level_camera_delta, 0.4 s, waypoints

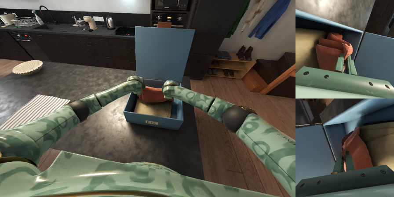R 146 515 511, 12 72 68, -13 69 -71, 8. L -48 512 547, 13 72 68, 13 -69 71, 8. Base. Head 10 50. Camera 714, 0 77 64, 100 0 0

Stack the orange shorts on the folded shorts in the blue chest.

R486553426471500505498 L486552428471500505498 B500500500
